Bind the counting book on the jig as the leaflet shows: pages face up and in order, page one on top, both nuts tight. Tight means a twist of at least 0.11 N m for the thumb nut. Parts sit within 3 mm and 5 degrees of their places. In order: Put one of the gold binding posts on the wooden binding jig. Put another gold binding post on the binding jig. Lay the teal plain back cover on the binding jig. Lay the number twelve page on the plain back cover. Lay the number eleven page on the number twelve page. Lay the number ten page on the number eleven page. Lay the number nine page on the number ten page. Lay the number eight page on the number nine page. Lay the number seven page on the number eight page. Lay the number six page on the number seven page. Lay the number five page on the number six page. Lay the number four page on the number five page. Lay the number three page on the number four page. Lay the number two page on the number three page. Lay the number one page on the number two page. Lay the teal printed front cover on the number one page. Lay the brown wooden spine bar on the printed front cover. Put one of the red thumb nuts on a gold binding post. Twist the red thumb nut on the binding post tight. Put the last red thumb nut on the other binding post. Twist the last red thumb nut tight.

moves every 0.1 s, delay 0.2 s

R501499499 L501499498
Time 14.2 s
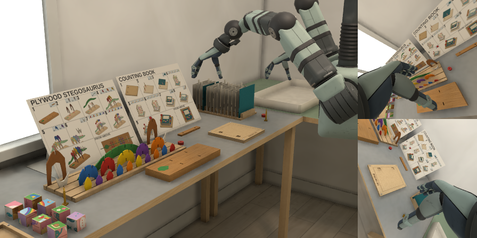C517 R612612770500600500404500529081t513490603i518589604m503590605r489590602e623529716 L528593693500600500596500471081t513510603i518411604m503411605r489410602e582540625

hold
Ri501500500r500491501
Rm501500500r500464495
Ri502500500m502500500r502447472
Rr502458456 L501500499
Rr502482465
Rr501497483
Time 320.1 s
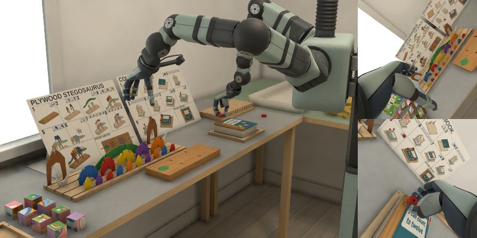C517 R547648752500600500428500569019t513524604i520556605m505553605r492535547e580533723 L471591598500600500567500426081t513510603i518411604m503411605r489410602e544538542

R502505501
R502505501499501502500t500513496m501494498r500501500
R501505500
R501505500499500501500
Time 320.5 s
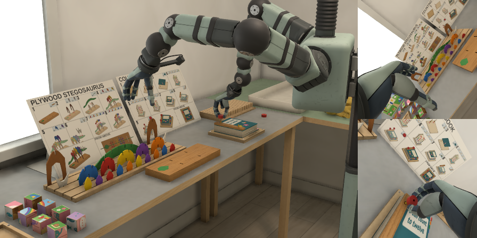C517 R547649752500600499428500569019t513524604i520556605m505553605r492535547e580534724 L472591598500600500567500426081t513510603i518411604m503411605r489410602e544538542

R501505500
R501504501
R501504500
R501505500
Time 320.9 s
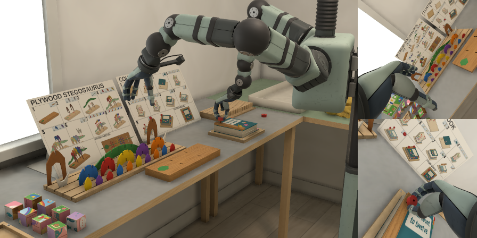C517 R547652752498600498428500570019t512524604i520556605m506554605r492536547e579536725 L472591598500600500567500426081t513510603i518411604m503411605r489410602e544538542

R501505500
R501504500
R501504500t501512497m499494498
hold
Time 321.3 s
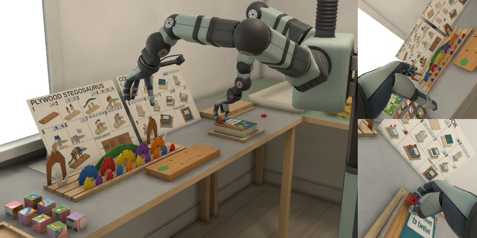C517 R547654752498600498428500570019t512524604i520556605m506554605r492536547e578539726 L472591598500600500567500426081t513510603i518411604m503411605r489410602e544538542

R502499500t502513497m499494498
hold
hold
hold
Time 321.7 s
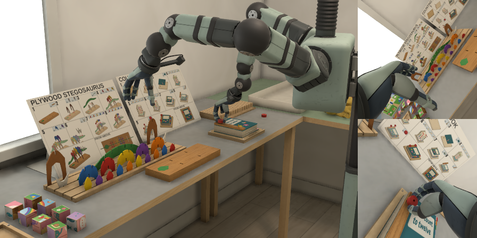C517 R547654752498600498428500570019t512523604i520556605m505553605r492536547e578539726 L472591598500600500567500426081t513510603i518411604m503411605r489410602e544538542

hold
hold
R502500500500508500500
R502501500500517499500
R501501499500526499500
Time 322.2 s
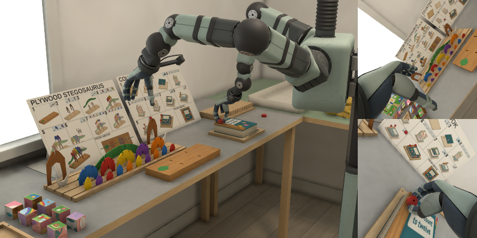C517 R547654752498600498428500570019t512524604i520556605m505553605r492536547e578539726 L472591598500600500567500426081t513510603i518411604m503411605r489410602e544538542

R501501499500534499500
R501502499500544499500
R501502500501552500500
R501502500501556500500
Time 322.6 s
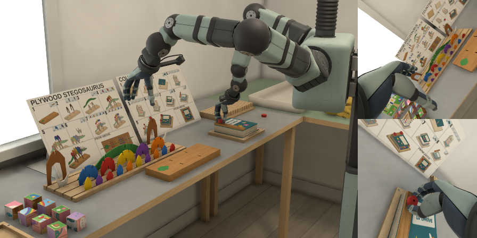C517 R547654752498600498458501591019t512524604i520556605m505553605r492536547e574540719 L472591598500600500567500426081t513510603i518411604m503411605r489410602e544538542

R500502500501558499500
R500502501501557499500t504513496
R501502501500557499500
R501501501500557499500
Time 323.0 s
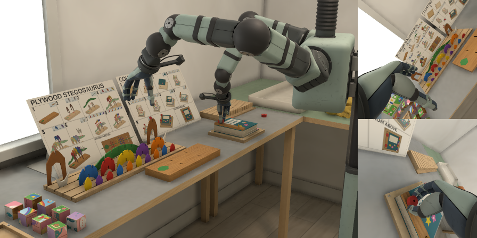C517 R547654752497600501528500596019t511523604i520556605m505553605r492536547e569548714 L472591598500600500567500426081t513510603i518411604m503411605r489410602e544538542

R502502501501556499500
R502502501501545500500
R501501501500532501500
R501501501500516500500
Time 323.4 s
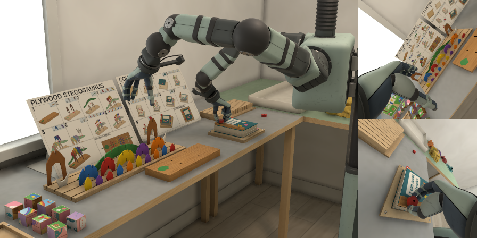C517 R547654752500600503591499542019t512523604i520555605m505553605r492536547e565565714 L471591598500600500567500426081t513510603i518411604m503411605r489410602e544538542

R502501501500506500500
hold
hold
R502501501498498500500t503510498i499495499m500496499
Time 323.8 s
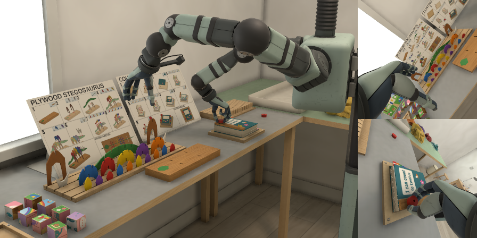C517 R546654751501600503600499503019t512523604i520555605m505553605r492536547e565574713 L472591598500600500567500426081t513510603i518411604m503411605r489410602e544538542

R503500500496496500500t501504500i500498500m500499500
R503500501497489500500t499500500i500501500m500501500
R502500501499480500500t499500500
R502499501499465501500t500500499i500501500m500501500
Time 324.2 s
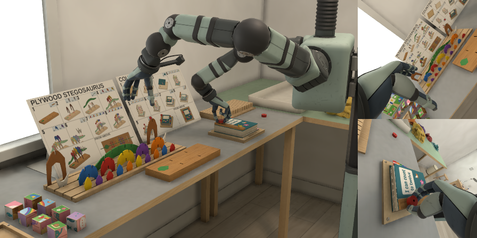C517 R546654751501600501600499505020t512522604i520556605m505553605r492536547e565573713 L471591598500600500567500426081t513510603i518411604m503411605r489410602e544538542

R502498501499452501500t500499500i500501500m500501500e504459505
R501497501499446501500t500497500i500503500m500503500
R501498500500446501500t500495500i500505500m500508500r500499502
R501500500500445501500i500504500m500506500r500498505
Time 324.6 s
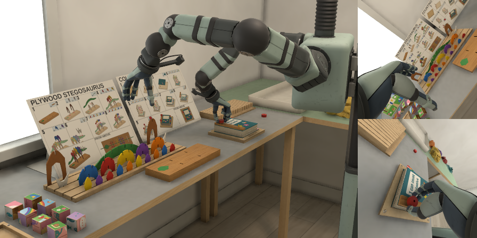C517 R547654751501600499590500543022t512521604i520557605m505555605r492536547e566560715 L471591598500600500567500426081t513510603i518411604m503411605r489410602e544538542

R501500501499446501500t500498500r500498505
R501500501499446501500r500499505
R501499501499445501500m501501500r500500504
R501499501499448501500t501500500
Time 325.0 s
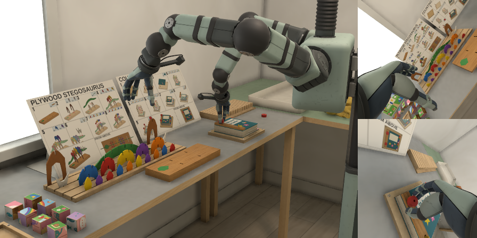C517 R547654751501600500529500596033t512516604i520561605m505561605r492534550e570546716 L472591598500600500567500426081t513510603i518411604m503411605r489410602e544538542

R501499501500451501500
R501500501500454501500e518494525
R500499501499455501500
R499498501499453501500
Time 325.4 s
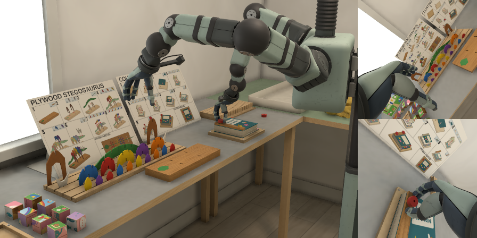C517 R547654752501600500443501582033t513516604i520562605m506562605r492534555e576539723 L472591598500600500567500426081t513510603i518411604m503411605r489410602e544538542

R499499501499450502500
R500500501499448502500
R500499500499446501500
R500499499499445501500
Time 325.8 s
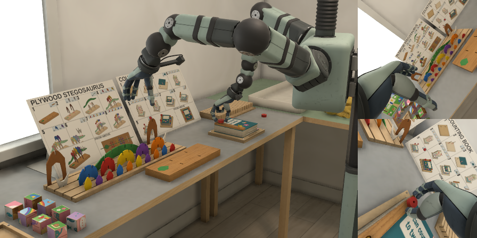C517 R546654752501600500403501525033t513516604i520562605m506562605r492534555e585540734 L472591598500600500567500426081t513510603i518411604m503411605r489410602e544538542

R501500499499445501500
R502500499499444501500
R501500498499445501500
R501500498499447501500
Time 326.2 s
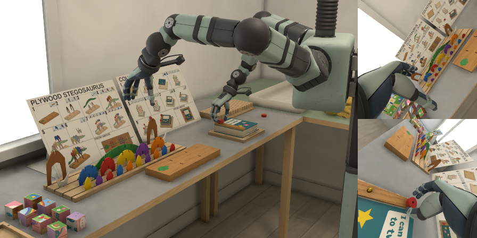C517 R546654752500600500416500446033t513516604i520562605m506562605r492534555e586550741 L472591598500600500567500426081t513510603i518411604m503411605r489410602e544538542

R502500498499450501500
R503500500501453501500e508546506
R502500501501452501500e501536497
R502499500500448501500
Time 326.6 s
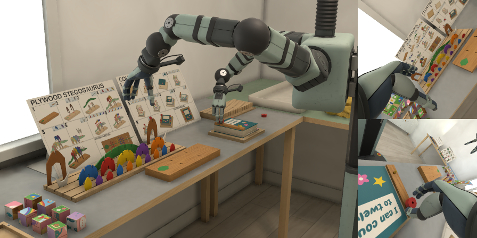C517 R546654751500600499472499404034t513516604i520562605m506562605r492534555e587570744 L472591598500600500567500426081t513510603i518411604m503411605r489410602e544538542

R503499499500446501500
R502500498500446500500
R501500498500463500500
R502499498500485500500
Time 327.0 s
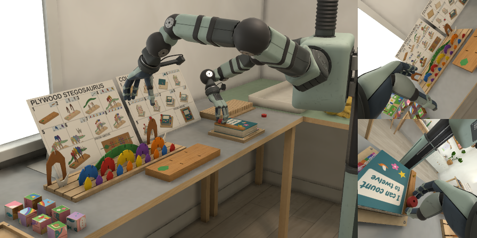C517 R547654752500600500545500411034t513516604i520562605m506562605r492534555e585582740 L472591598500600500567500426081t513510603i518411604m503411605r489410602e544538542

hold
R502499500
hold
hold
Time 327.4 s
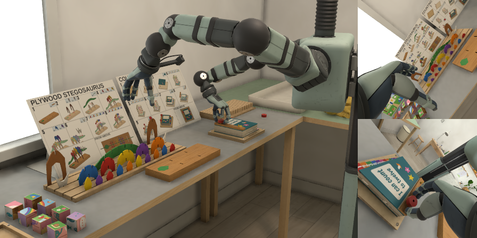C517 R547654751500600500579500439034t513516604i520562605m506562605r492534555e581585736 L471591598500600500567500426081t513510603i518411604m503411605r489410602e544538542

hold
hold
hold
R503499499
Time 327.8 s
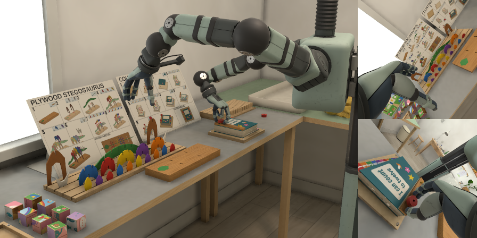C517 R546654751500600500579500438034t513516604i520562605m506562605r492534555e581585736 L471591598500600500567500426081t513510603i518411604m503411605r489410602e544538542

hold
hold
R502499500t500501500i500499500m500499500
R502499501500501500500t500504500i500496500m500496500
Rt500505500i500495500m500495500
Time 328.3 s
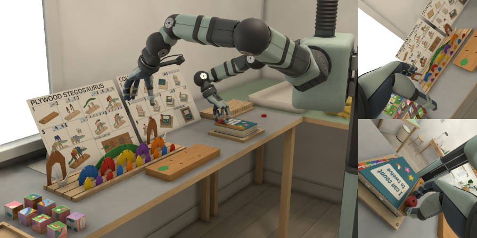C517 R547654751500600500579500438034t513516604i520562605m506562605r492534555e581585736 L472591598500600500567500426081t513510603i518411604m503411605r489410602e544538542

R503499500500502500500i500495500m500495500
R503499500500503500500t500504500i500495500m500495500
R502499499500505500500t500499500i500495500m500495500
R502499499500510500500i500495500m500495500
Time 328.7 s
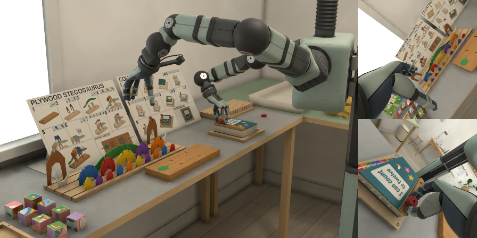C517 R547654751500600500578499437026t513520604i520558605m506558605r492534555e581584736 L472591598500600500567500426081t513510603i518411604m503411605r489410602e544538542

R502499500500518500500i500500499m500495500
R501499500501534500500t500503500i500499500m500499500
R501499500501549500500t501509498i499497499m499498498
R501499500500554500500t501512497i499493498m499495497r500500497
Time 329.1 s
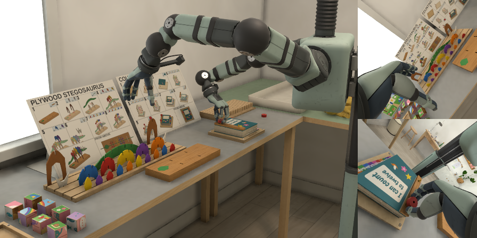C517 R547654751501600500570499428022t513518605i520553606m506553606r492534555e583583738 L472591598500600500567500426081t513510603i518411604m503411605r489410602e544538542

R501499499499553499500t502514497i499491498m499493497e507466510
R501498499499554499500
R501498500501555499500i498492498r500500498
R501498501501558500500r500500498
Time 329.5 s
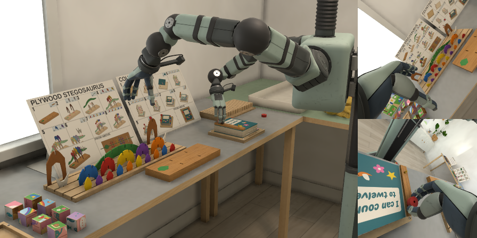C517 R547655751501600500496500400019t512521604i520553605m505553605r492534553e588572745 L472591598500600500567500426081t513510603i518411604m503411605r489410602e544538542

R501498501501557500500i498492497r500500498
R501498501501556500500
R501499500501557500500r500500498
R501499500501556499500
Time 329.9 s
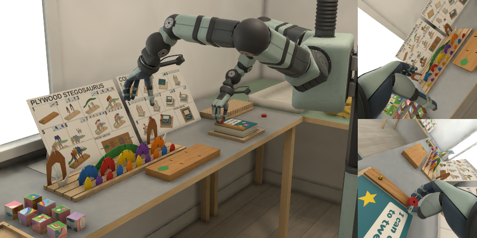C517 R547654752501600500422500437019t512521604i520553606m505552605r492534550e588552742 L471591598500600500567500426081t513510603i518411604m503411605r489410602e544538542

R502499499500556499500
R502499499501552500500r500501498
R502499499501547499500
R501499499501546499500
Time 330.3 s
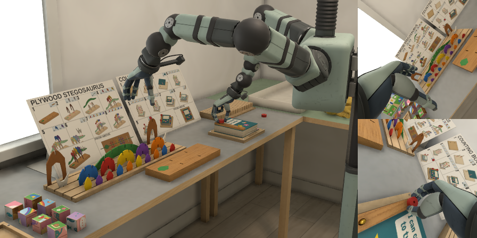C517 R547655752501600499402501519019t512521604i520553605m505552605r492534549e587541738 L472591598500600500567500426081t513510603i518411604m503411605r489410602e544538542

R501500499501545499500
R501500499500546500500
R501500499500550499500
R501500499501555499500
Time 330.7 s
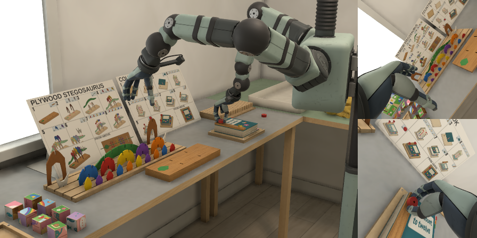C517 R547654752501600500431501572019t512521604i520553605m505552605r492535547e579539726 L471591598500600500567500426081t513510603i518411604m503411605r489410602e544538542

R501500499501558499500
R501501498500558499500
R501501498500558499500
R502500499500557499500
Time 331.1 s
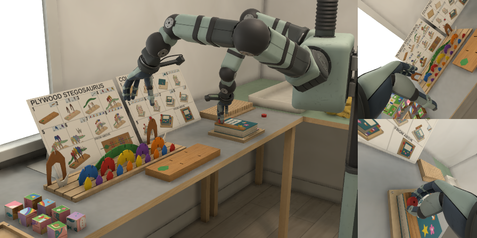C517 R547654752500600500511500599019t512521604i520553605m505552605r492535547e571546718 L471591598500600500567500426081t513510603i518411604m503411605r489410602e544538542

R502500499500557499500
R503501500501555499500
R503501499500546499500
R502500498500535500500
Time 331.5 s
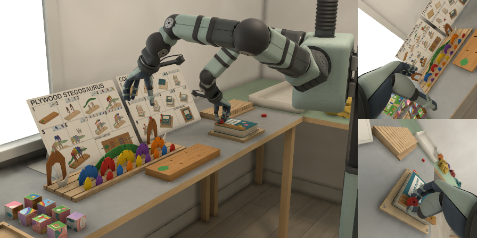C517 R547654752500600500577500564019t512521604i520553605m505552605r492535547e567560716 L471591598500600500567500426081t513510603i518411604m503411605r489410602e544538542

R501500499500520500500
R502500500499507500500
hold
Rt501514496i499491497m501495498r499501500
